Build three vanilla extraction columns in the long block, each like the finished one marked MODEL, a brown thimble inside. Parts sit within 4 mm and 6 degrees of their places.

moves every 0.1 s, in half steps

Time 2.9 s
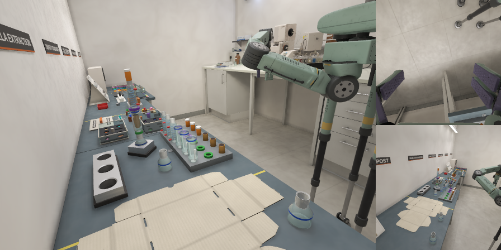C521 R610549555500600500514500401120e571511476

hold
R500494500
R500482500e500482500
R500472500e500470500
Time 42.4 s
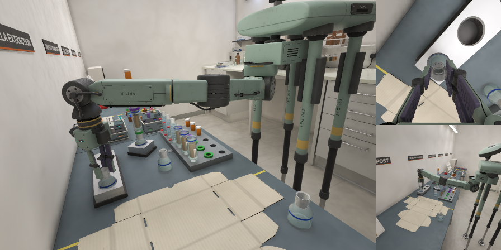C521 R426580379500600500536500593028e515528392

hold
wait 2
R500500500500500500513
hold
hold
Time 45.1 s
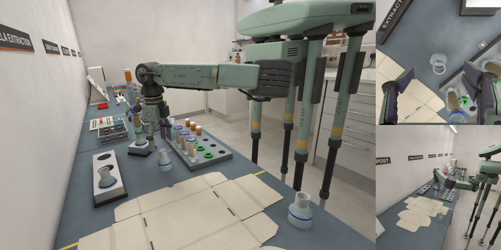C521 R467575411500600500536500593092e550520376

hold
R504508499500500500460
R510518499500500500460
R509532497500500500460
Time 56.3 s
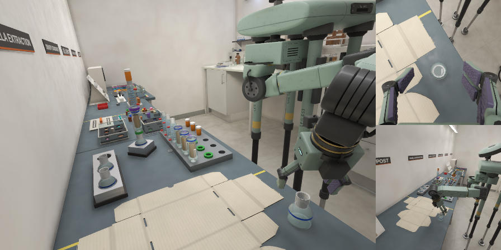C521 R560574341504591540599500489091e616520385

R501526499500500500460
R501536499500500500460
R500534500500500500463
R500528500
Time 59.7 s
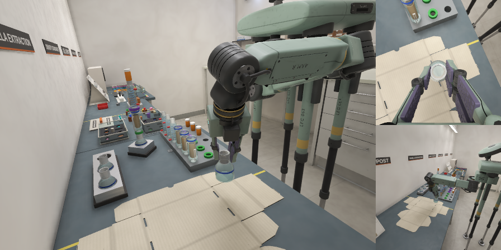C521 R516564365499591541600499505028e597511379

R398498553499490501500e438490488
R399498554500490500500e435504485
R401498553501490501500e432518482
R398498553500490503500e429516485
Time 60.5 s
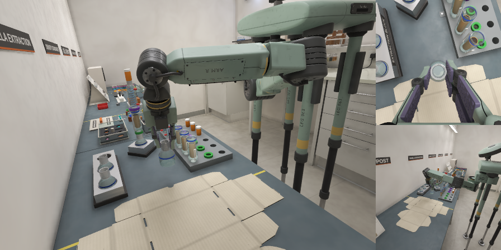C521 R474563387493591540598499518028e567511376

R398498553500488503500e416496512
R399496551499488501500
R399498551499490501500
R398498553499490501500
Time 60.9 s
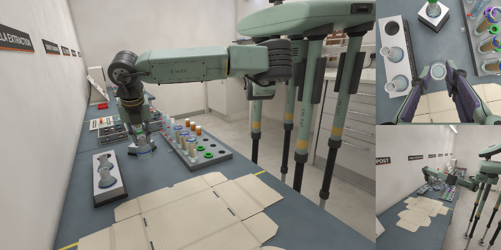C521 R453562398490591539597499525028e549511379

R399498551499490501500
R399498551500490500500
R398498553501490501500
R398500553500490503500
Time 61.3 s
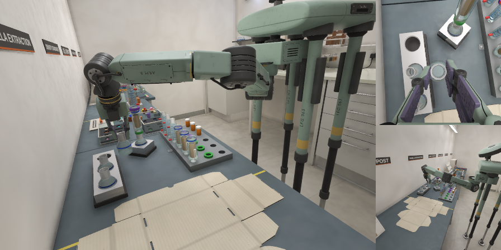C521 R432562409488591539595499532028e529513387

R399504551499488501500
R402508551499488501500
R410518546499490501500
R429528536499494501500
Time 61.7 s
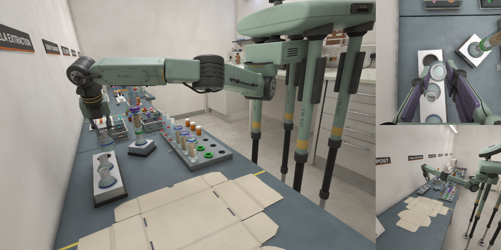C521 R412564420485591538592499539028e511517399

R456536521499496501500
R479538507
R493526499
R499510499
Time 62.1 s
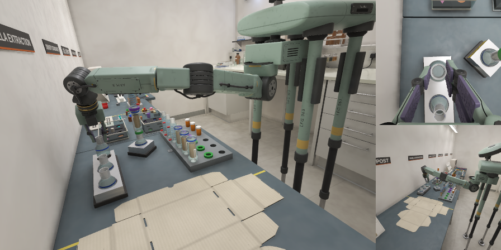C521 R405570423484591537592500540028e505521404

hold
hold
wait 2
R501500499
hold
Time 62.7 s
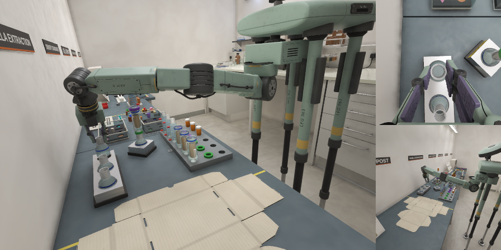C521 R406571423484591537592500540028e506521403

hold
hold
hold
R499504501
R499508501
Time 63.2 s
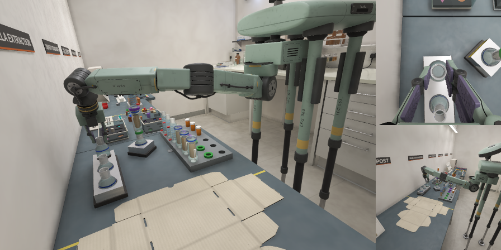C521 R406571423484591537592500540028e506521403

R499512501
R500512500
R500512500
R500512500
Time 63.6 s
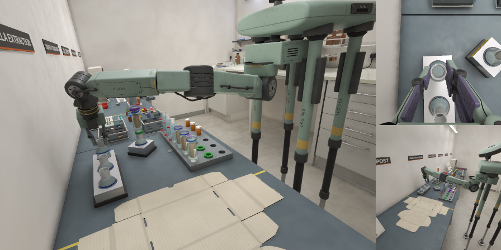C521 R405573423484591537592500540028e505522403

R500512500
R501512499e501498499
R501512499
R500510500
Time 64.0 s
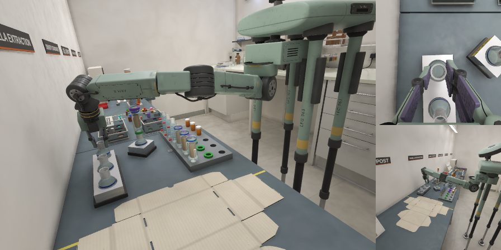C521 R405576423484591537592500540028e506523403

R500512500
R500512500
R500512500
R500510500
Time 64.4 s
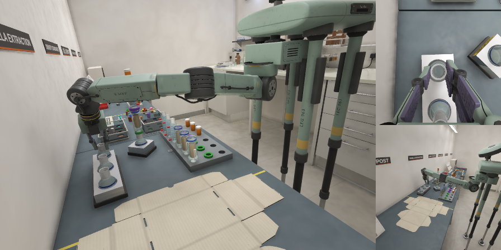C521 R405579423484591537592500540028e506524402

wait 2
R500500500
hold
E498501
E482506
E453514
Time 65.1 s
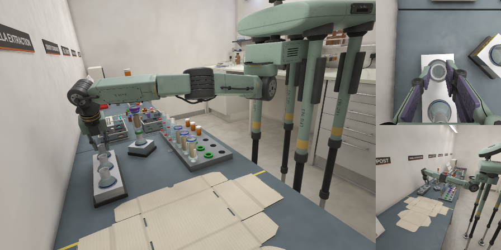C521 R405579423484591537592500540028e506524402

E418525
E388534
E372540
E374539
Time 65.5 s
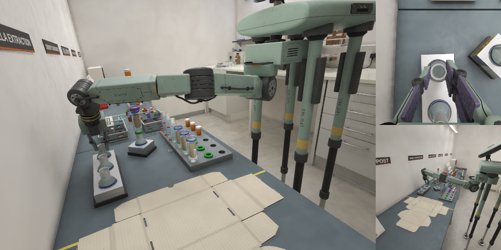C521 R405579423484591537592500540028e506524402

E394533
E428522
hold
hold
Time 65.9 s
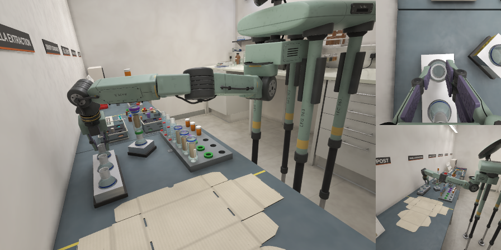C521 R405579423484591537592500540028e506524402

hold
hold
hold
hold
R500500500500500500512
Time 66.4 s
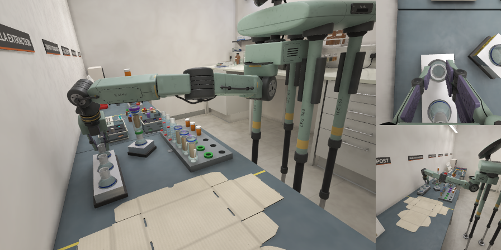C521 R405579423484591537592500540028e506524402

hold
hold
hold
hold
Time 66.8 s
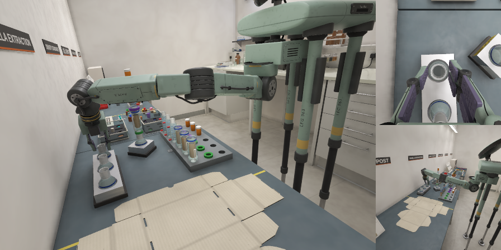C521 R405579423484591537592500540040e506524402

R500486500
R502464500
R512448500500502500500
R526442498498504500510
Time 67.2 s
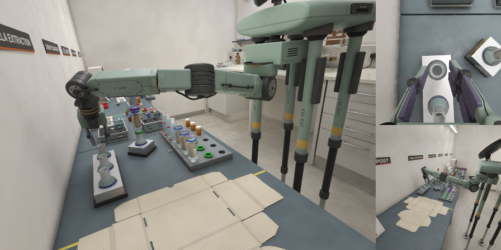C521 R407572423484592537592500539041e506521402

R552456496494510498500
R580474496492518496500
R600490496490522496500
R610494494488524496500
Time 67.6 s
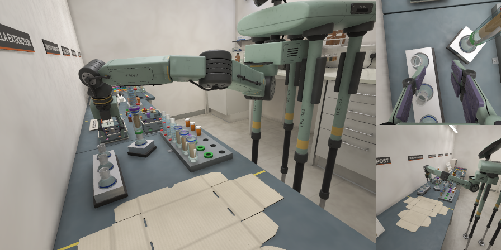C521 R424567422490594532596501528050e518514394

R614494494488524496500e582480450
R614494494488526496500e578502450
R616494494488526496500e576506454
R616494494488526496500e578502460
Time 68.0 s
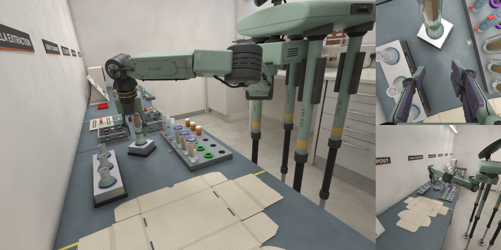C521 R447565421496597525599501511050e535511384

R614494494488524496500e576510464
R612494494488524498500e576508470
R612494494488524498500
R614492494488526498500
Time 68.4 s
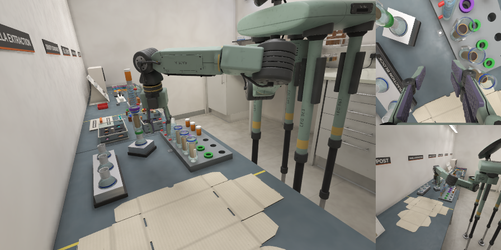C521 R471564419500599516600501494050e552512378

R614494494488526498500
R612496494488524500500
R612504494488524500500
R610512494490524500500
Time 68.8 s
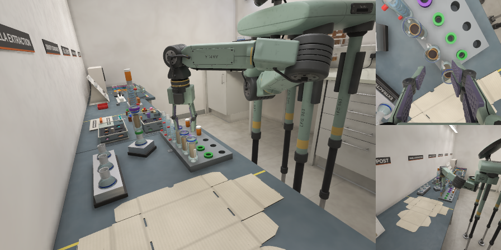C521 R494564418501600506597501477050e572510376

R600526494490522500500
R590538494490520502500
R564558496494514500500e562528500
R538578498498508500500
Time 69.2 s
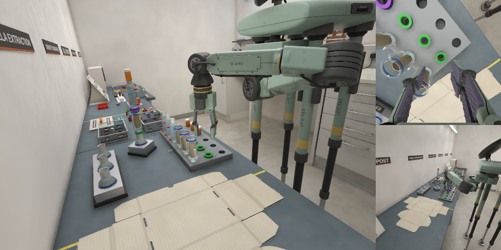C521 R510573417500600500594500465050e589515376

R516582500500504498500
R504564502
R500538502
R500516500
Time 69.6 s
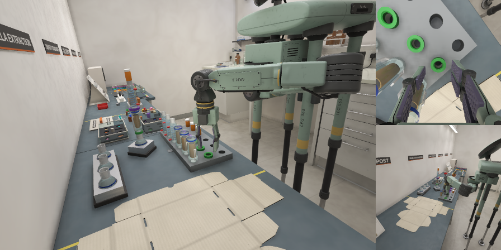C521 R511585417501600501593500464050e590521374

hold
hold
R500516500
R500534502
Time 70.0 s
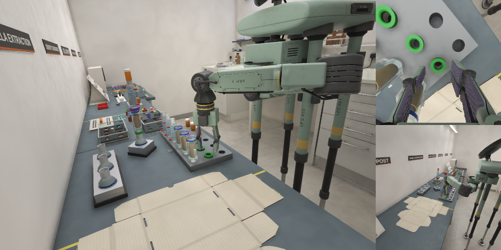C521 R511587417500600500593500464050e590522374

R500538502
R500530500
R500516500
hold
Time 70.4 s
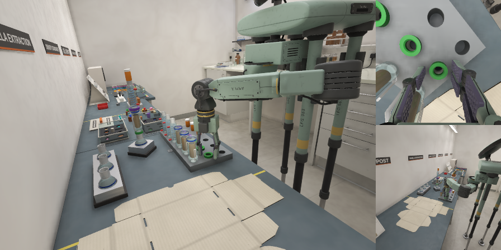C521 R511592418500600501593500464050e589525373

hold
R500498500498500502481
hold
R500500500500500500500
hold
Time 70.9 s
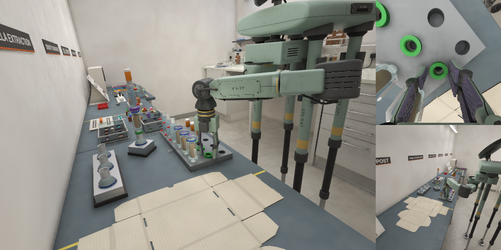C521 R511592418500600500593500464039e590524373

hold
hold
hold
R500500500500500500496
hold
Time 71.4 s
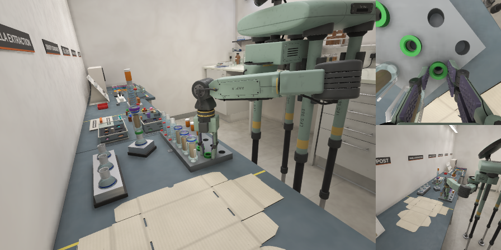C521 R511592418500600500593500464034e590524373

hold
hold
hold
R500480498
R500456498
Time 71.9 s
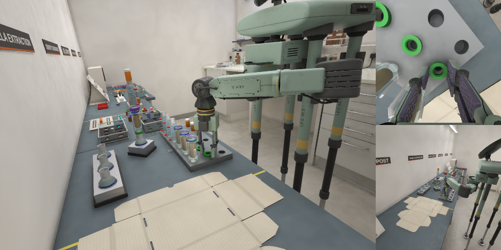C521 R511590417500600500593500464034e590524373

R500430500
R500412500
R498402500
R494406498
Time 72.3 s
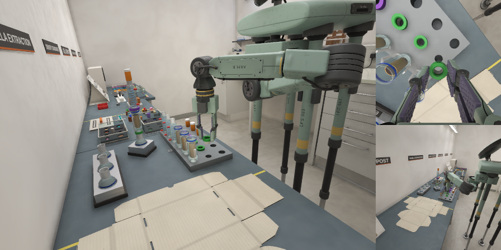C521 R511572417500600500593500464034e591517376

R478416490
R458434480
R434460470
R416482462e432484498
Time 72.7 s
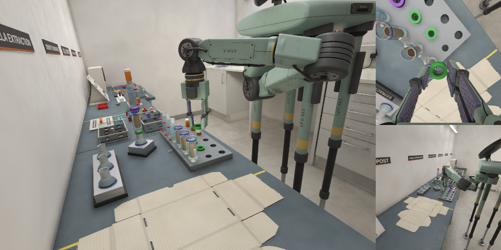C521 R501560413500600501593500464034e584511376

R404498456e422490498
R400506454
R400508454
R400510454
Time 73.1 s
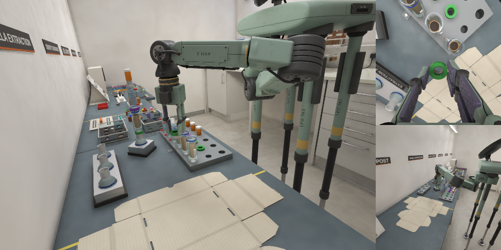C521 R480560404501600501593499464034e568510376

R398508452
R398508452
R398508452
R400508454
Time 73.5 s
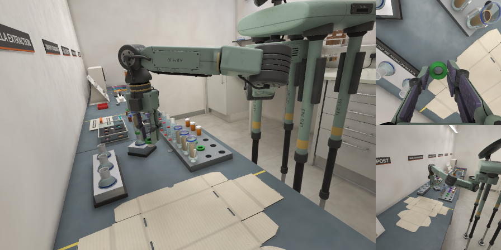C521 R460562394501600501593499464034e550513378

R398508452
R398508454
R396510452
R400510454
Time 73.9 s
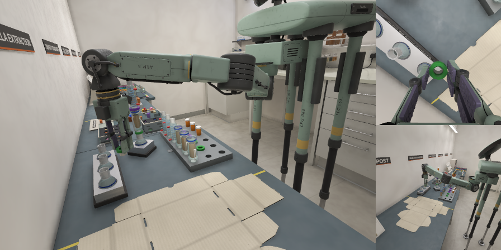C521 R439563384501600501593500464034e530516385

R414512460
R432518468
R458528480
R478534488
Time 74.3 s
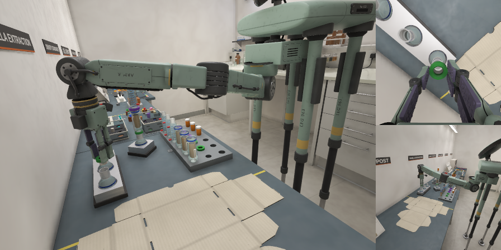C521 R427567379500600500593500464034e515520394

R492526494
hold
R500502500
hold
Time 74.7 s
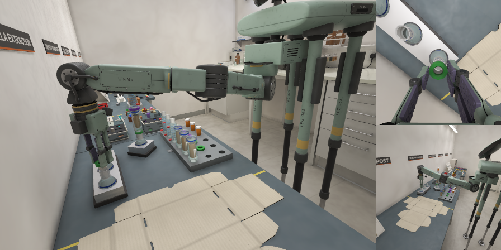C521 R426570379500600500593500464034e514522394

hold
R500504500
R502508502
R502510500
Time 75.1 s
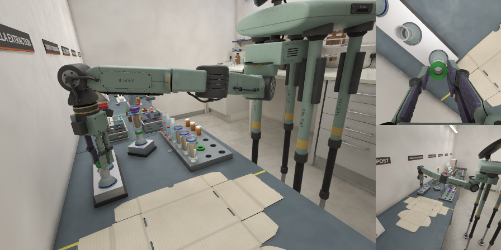C521 R427571379500600500593500464034e515522394

R500510500
R500510500
R500510502
R500510500
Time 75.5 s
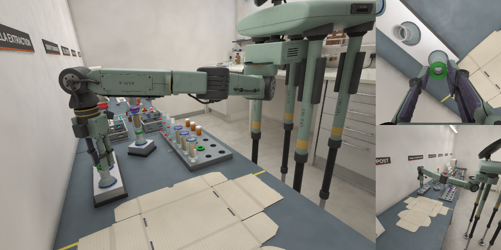C521 R427573379500600500593500464034e515523393

R500510500
R500510500
R500510500
hold
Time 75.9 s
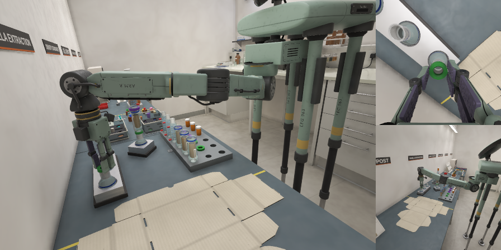C521 R427575379500600500593500464034e515524393

hold
hold
R500500500500500500513
hold
hold
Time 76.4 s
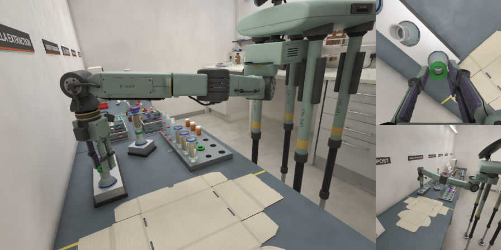C521 R427575379500600500593500464040e515524393

hold
hold
hold
R500490500
R502470502
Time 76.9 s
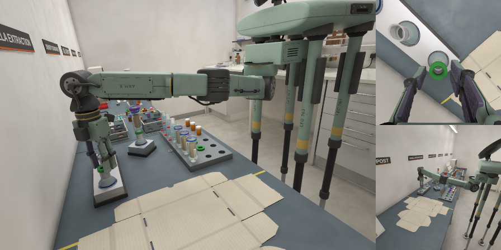C521 R427574379500600500593500464047e515524393

R514456510500500500503
R530456522
R552468536
R574484552
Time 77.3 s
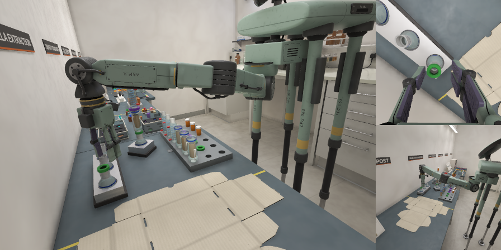C521 R432566383500600500593500464050e521519389

R590494562
R596496566
R596496566
R592496564e576480476
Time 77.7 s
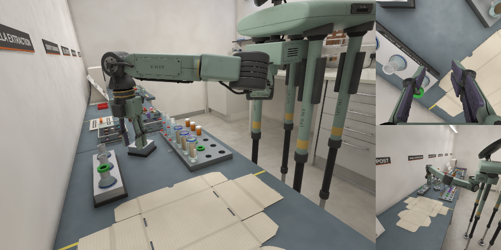C521 R451565396499600499593500464050e540515381

R592496564
R594496566
R596498568
R596496568
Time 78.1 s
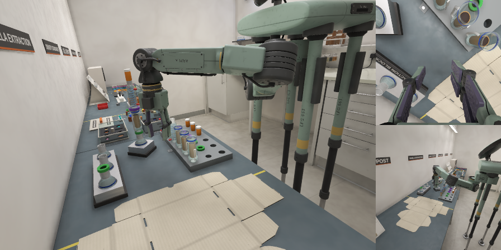C521 R470564409499600499593501464050e555512377

R594496566
R594496566
R592496566
R590498566
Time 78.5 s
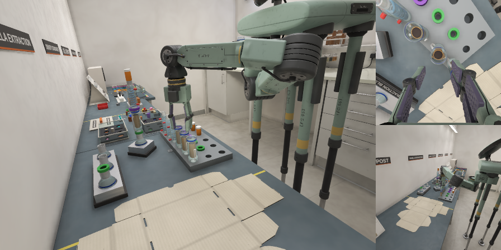C521 R489563423499600499593500464050e567509376

R582512558e546492502
R566532546
R544558530
R522582516
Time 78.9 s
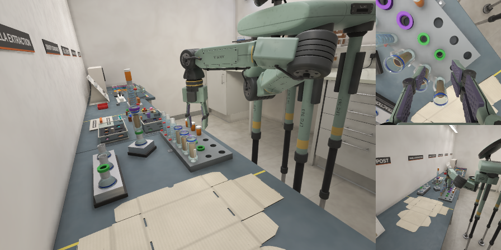C521 R502568432499600499593500464050e574509376

R508588506
R502574502
R500546502
R500520502
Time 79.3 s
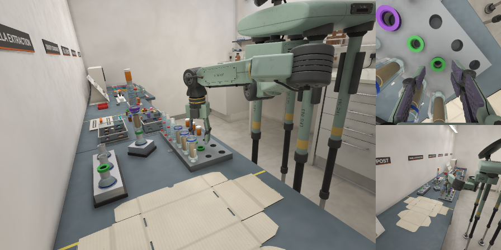C521 R504585433500600500593500464050e572515374

R500504500
hold
hold
R498518500
